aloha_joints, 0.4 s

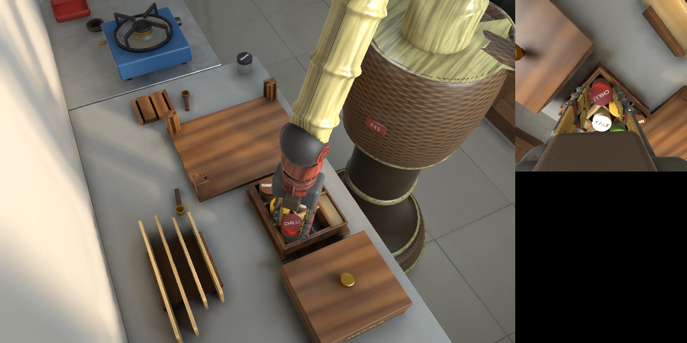R joints -3 25 42 90 0 23 -20, 555 25 86, 0 0 -100, 39 -92 0, 46. Torso joints 345. Base. Camera 935 281 917, -42 -40 -82, -69 72 0
[-0.046, 0.430, 0.736, 1.566, -0.004, 0.400, -0.347, 0.35, 0.345, 0.000, 0.000, 0.000]

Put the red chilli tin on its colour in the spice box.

[-0.046, 0.454, 0.746, 1.553, -0.003, 0.377, -0.348, 0.27, 0.345, 0.000, 0.000, 0.000]
